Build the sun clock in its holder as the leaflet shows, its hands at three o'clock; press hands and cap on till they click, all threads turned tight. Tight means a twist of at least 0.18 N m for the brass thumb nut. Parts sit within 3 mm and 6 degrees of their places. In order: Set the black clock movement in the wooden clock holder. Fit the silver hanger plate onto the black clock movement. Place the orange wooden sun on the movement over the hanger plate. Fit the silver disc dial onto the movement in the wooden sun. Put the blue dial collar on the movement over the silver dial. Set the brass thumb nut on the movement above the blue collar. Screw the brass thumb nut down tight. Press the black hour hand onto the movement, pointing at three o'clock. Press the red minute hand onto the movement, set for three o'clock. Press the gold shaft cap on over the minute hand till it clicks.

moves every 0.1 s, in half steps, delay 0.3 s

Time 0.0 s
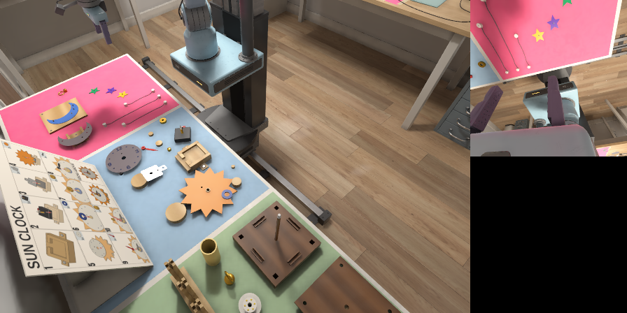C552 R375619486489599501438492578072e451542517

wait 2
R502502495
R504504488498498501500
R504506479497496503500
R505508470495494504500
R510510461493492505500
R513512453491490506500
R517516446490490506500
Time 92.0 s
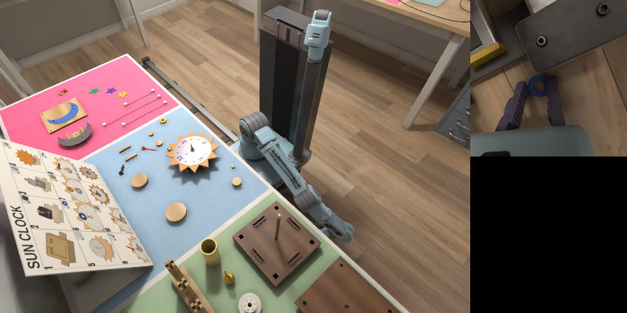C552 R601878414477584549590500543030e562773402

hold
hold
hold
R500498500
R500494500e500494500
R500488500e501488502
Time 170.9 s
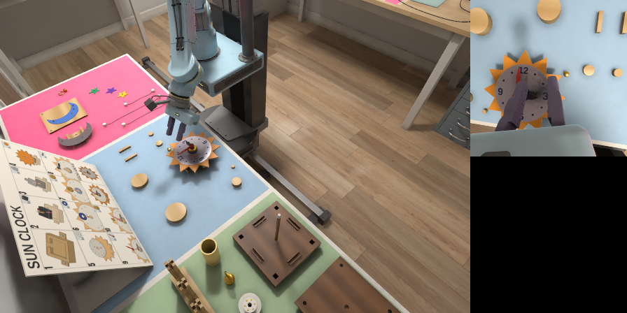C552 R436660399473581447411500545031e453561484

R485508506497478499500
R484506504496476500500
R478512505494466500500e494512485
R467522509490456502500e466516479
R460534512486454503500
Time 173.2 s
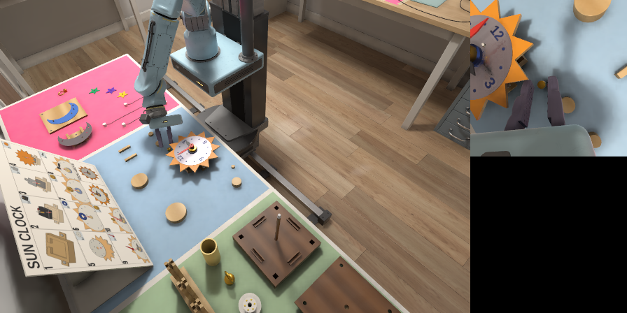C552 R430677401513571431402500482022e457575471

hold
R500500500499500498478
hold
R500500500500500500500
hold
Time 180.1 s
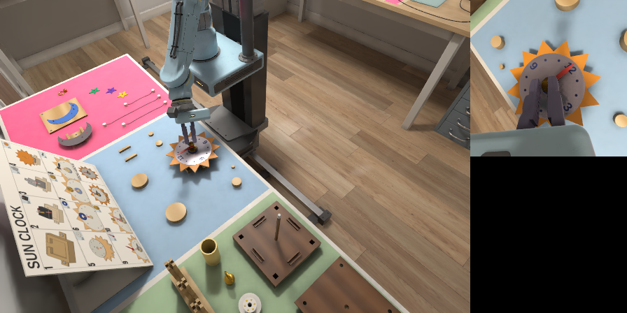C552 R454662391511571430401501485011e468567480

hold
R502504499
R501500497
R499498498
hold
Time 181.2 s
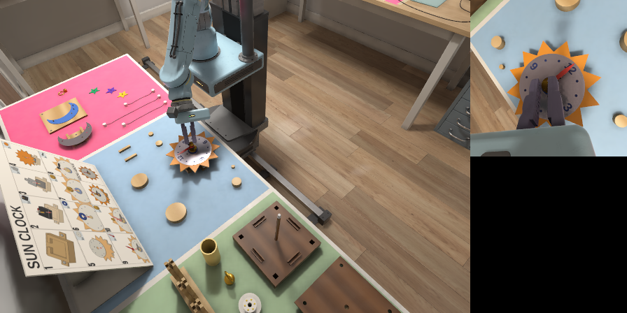C552 R454661391511571431401501484011e468567480

hold
hold
R503502501
hold
R500502500
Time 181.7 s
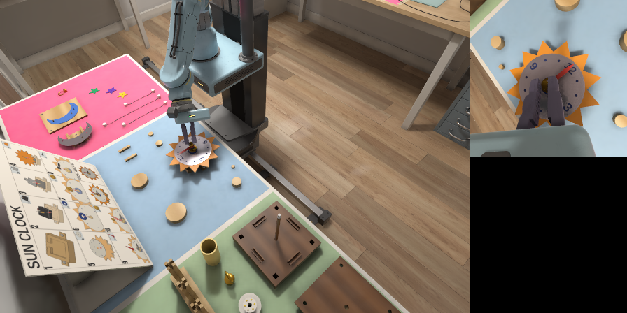C552 R454662391511571431401501485011e468567480

hold
R500504500
R502508499
hold
hold
R500502500
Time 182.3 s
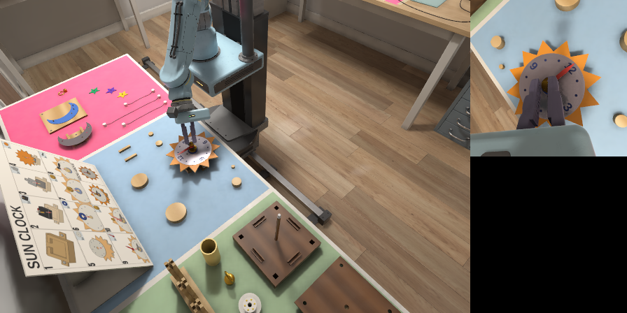C552 R454662391511571430401501485011e468567480

R500498500
hold
hold
hold
R500506500
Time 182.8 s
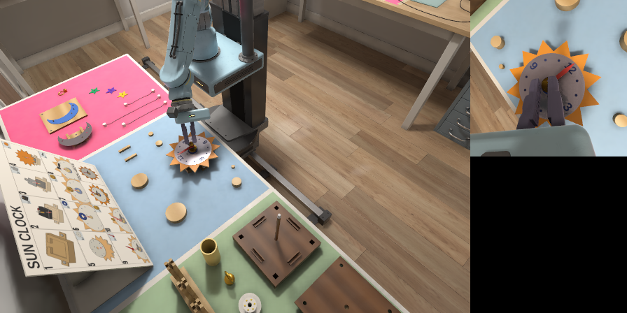C552 R454662391511571431401501485011e468567480

R500514500
R500520500
R500528500
hold
hold
R502516499
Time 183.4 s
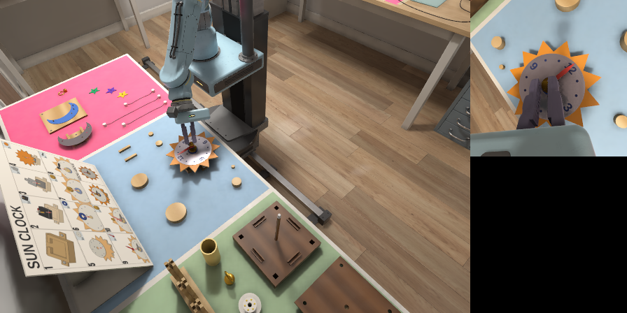C552 R454662391512570429401501485011e469567479

R500506500
R500500500
R500496500
R500494500
hold
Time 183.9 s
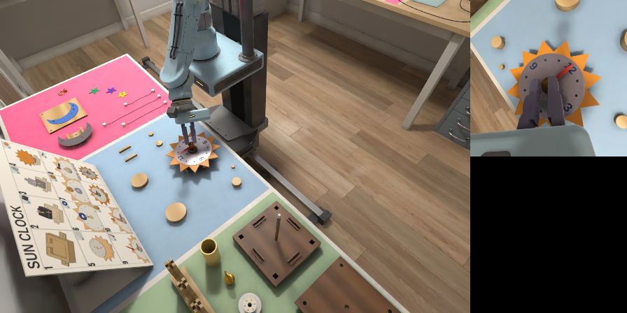C552 R454662391512571430401501485011e468567480

hold
hold
R500504500
R500508500500500500510
hold
hold
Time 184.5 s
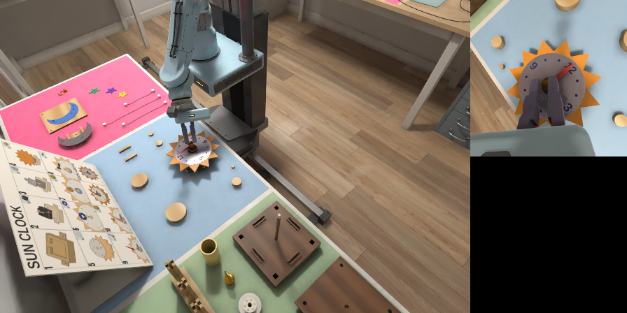C552 R454661391511571431401501485011e468567480

R500504500
R500502500
R499496498
R497486499500500500506
R496468500
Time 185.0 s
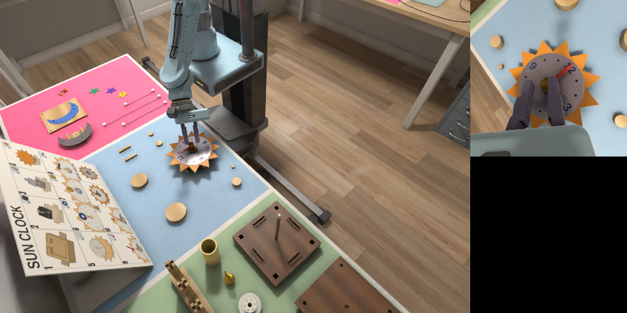C552 R454662391511571431401501485021e468567480

R496456500e487476522
R496466500
hold
hold
hold
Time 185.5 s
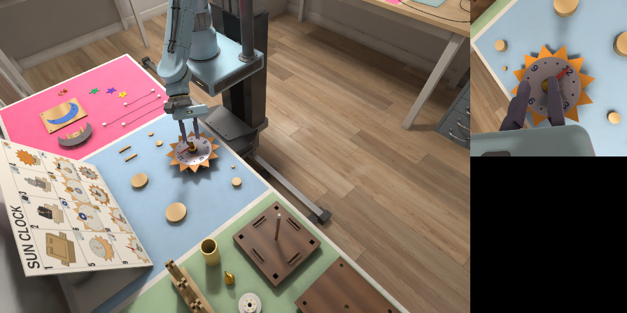C552 R453655391511571431401501485027e465563483

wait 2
R492482507500500500515
R484462515500500500530
R479452517
R481454516500500500540
R481454516500500500540
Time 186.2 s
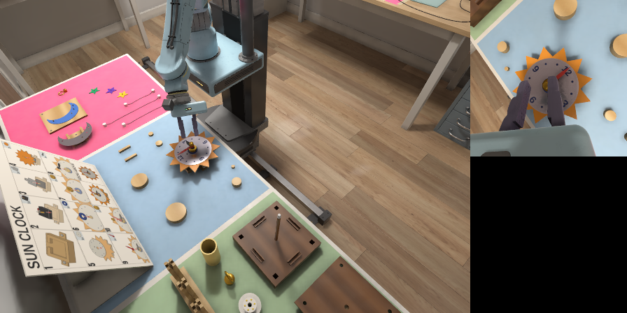C552 R452652392511571431401501485027e463560486

R481456516500500500540
R489474509
hold
hold
hold
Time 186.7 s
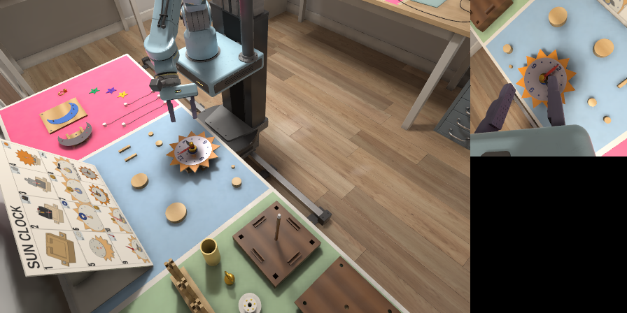C552 R447640396511571430401501485065e459554494

hold
hold
hold
hold
hold
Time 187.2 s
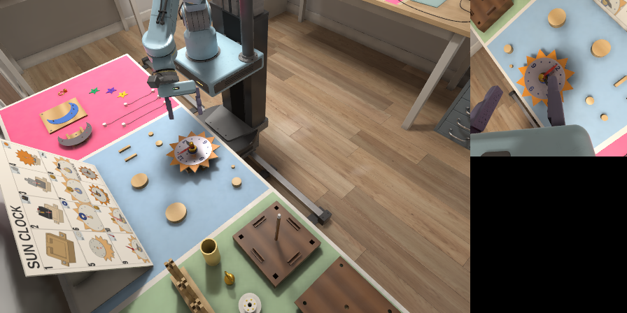C552 R447640396511571431401501484072e459554494

hold
hold
hold
hold
hold
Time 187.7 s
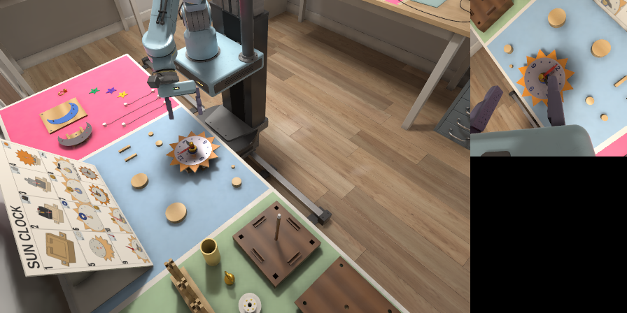C552 R447640396511571431401501484072e459554494

done
